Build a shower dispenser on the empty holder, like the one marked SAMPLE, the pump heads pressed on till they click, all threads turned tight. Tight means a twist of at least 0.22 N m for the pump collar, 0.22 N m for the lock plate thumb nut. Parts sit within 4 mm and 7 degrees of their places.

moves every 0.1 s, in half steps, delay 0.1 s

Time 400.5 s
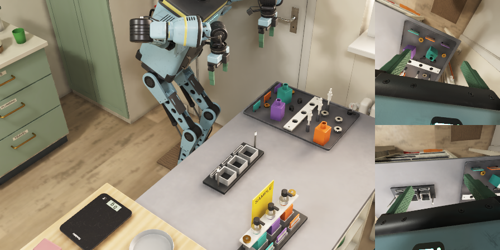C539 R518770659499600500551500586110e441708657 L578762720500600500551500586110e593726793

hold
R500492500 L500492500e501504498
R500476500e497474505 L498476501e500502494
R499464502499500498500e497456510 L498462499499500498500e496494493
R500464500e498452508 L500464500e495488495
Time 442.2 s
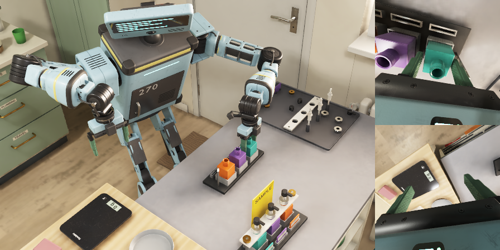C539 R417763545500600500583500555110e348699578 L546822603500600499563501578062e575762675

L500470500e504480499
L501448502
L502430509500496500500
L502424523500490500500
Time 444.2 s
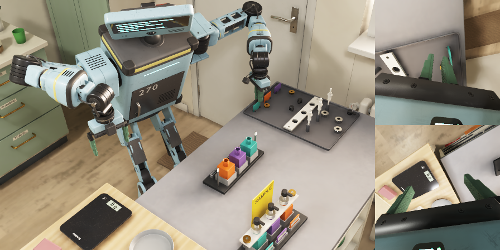C539 R417763545500600500583500555110e348700578 L568817683500600499455501589019e559741757

L544526592502460501500
L542524584502462501500e454484541
L539522572501468498500
L531516556501476498500
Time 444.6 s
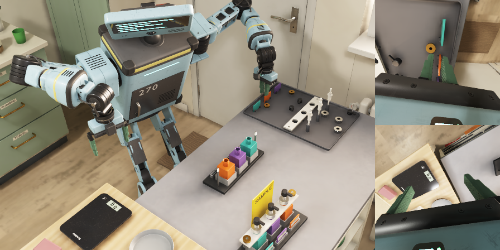C539 R417762545500600500583500555110e348699578 L577822701500600499432501573019e549737766

L521512539500484500500
L514506524500490500500
L508504517500492500500
L506502510
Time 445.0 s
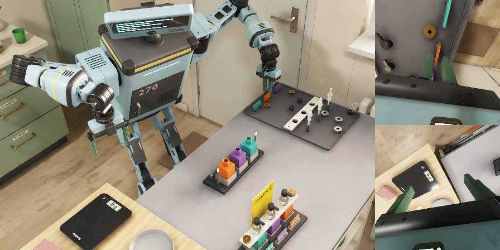C539 R417763545500600500583500555110e348699578 L581824707500600499425500566019e546735768

L503502505500498500500
hold
L500500500
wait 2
L502508501
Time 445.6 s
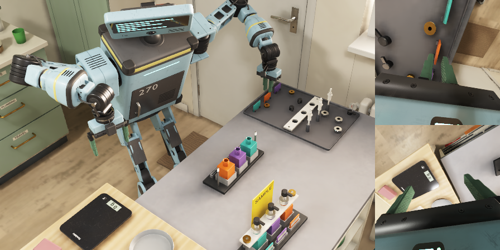C539 R417763545500600500583500555110e348699578 L581824708500600499424500565019e546735768

L502518501
L500532500502500501500
L500538500
L502532501
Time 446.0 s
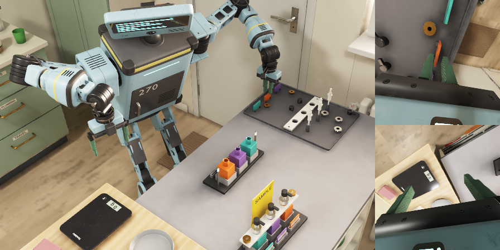C539 R417763545500600500583500555110e348699578 L581829708500600500424500565019e549736766

L502522501
L500512500
hold
hold
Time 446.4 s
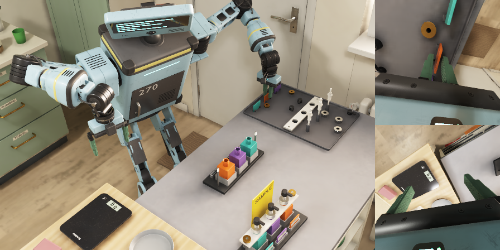C539 R417763545500600500583500555110e348699578 L581834708500600500424500565019e551737765

L500498500500500500482
hold
L500500500
hold
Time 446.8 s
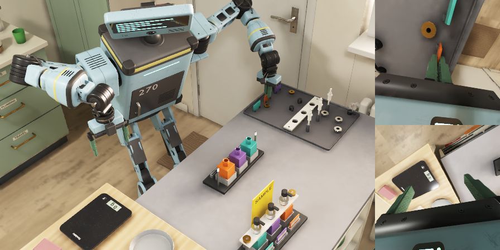C539 R417763545500600500583500555110e348699578 L581833708500600500424500565004e551737765

hold
hold
L500488500e492502508
L499472498e484502514
L494450490e482494514
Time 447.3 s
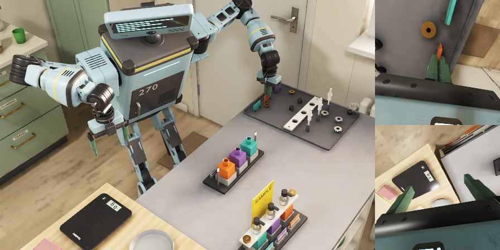C539 R417763545500600500583500555110e348699578 L582832708500600500424500565004e549737766

L487434478e485490510
L476436456e500496500
L466450435500498500500e521508485
L456470418e542514468
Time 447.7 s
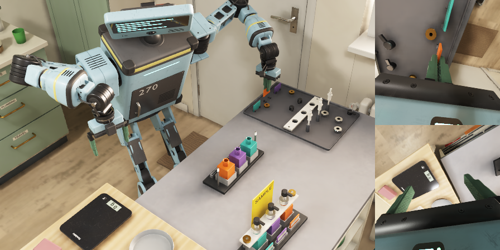C539 R417763545500600500583500555110e348699578 L578819701500600500424500565004e549736766

L450484408e555524457
L447494405
L447500403
L447502403
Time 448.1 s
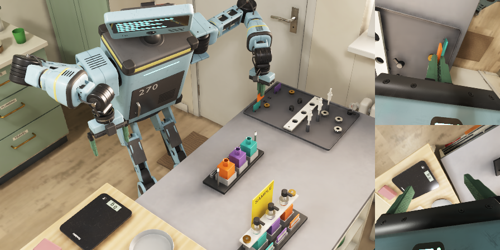C539 R417763545500600500583500555110e348699578 L567815681500600500424500565004e562742753

L447502403
L447502403
L447502405
L447502405498498501500
